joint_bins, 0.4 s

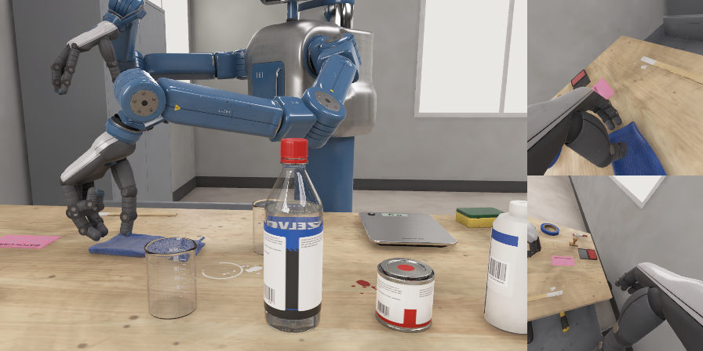R joints 86 30 -67 103 56 -97 64, 777 -63 1225, 0 0 -100, 100 0 0, 136, tips 21 -15 175, 30 148 177, 6 149 178, -18 150 173, -40 147 146. L joints 60 33 -39 56 70 -79 -44, 907 385 941, -9 12 -99, -62 77 15, 38, tips 21 -37 177, 34 -96 178, 9 -96 178, -14 -57 93, -31 -56 85. Torso joints 434. Camera 1197 1219 1199, -62 -76 -18, -77 63 0

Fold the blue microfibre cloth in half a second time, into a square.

128 128 128 128 128 128 128 255 128 128 128 128 128 128 128 128 128 128 128 128 128 128 128 125 127 128 126 129 130 122 71 128 128 128 128 128 128 128 128 128 128 128 128 128 128 128 128
